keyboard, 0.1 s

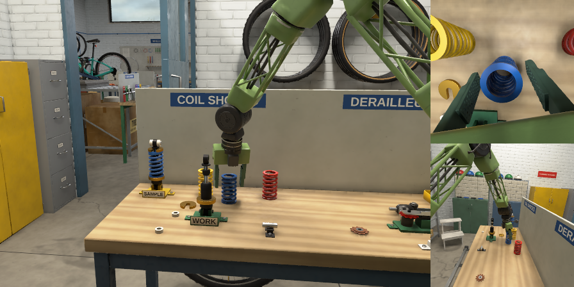R 46 369 1079, -4 97 24, 99 0 14, 72. Base. Camera 429, 0 21 98, 100 0 0

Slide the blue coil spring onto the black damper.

> x29
